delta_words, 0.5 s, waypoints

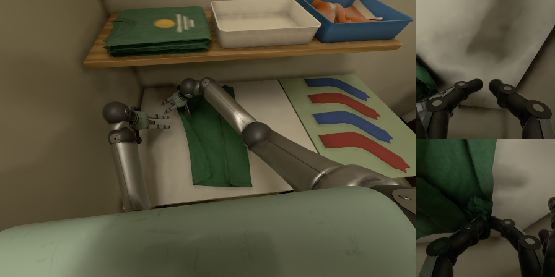R -168 599 583, -39 83 40, -84 -15 -51, 0, tips 0 -8 146, 23 82 144, 0 9 148, -23 78 145. L -292 562 414, -1 89 47, -99 4 -10, 7, tips 0 13 145, 23 -101 130, 0 -11 146, -23 -99 132. Base. Head -6 59. Camera 1413, 0 86 52, 100 0 0

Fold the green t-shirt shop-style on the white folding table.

R left 4 down 19 near 2 tipnear 2 tipright 1t500534476i500500500m500451459r500500500 L right 0 tipaway 0 open 1t500500500i500498499m500500500r500497497 B500500500
